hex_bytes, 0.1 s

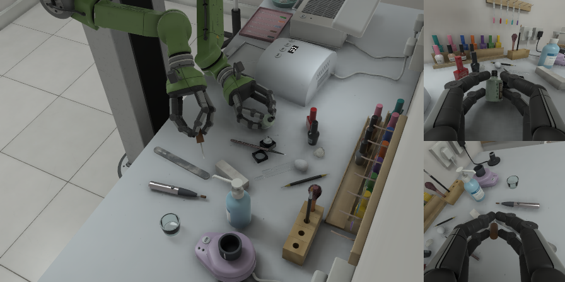R -97 760 723, 16 64 -75, -96 26 3, 0, tips 19 -4 146, 18 9 146, -18 13 147, -18 -15 147. L 75 825 822, 55 14 -82, -83 1 -55, 15, tips 19 17 145, 18 -14 144, -18 -22 146, -18 22 146. Camera 1619, -6 74 67, 100 8 0

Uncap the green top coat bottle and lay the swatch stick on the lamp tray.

800800800800800800FFF8008008008008008008008008008008008007F3800802800800800E11800800800800800800800800800800800800
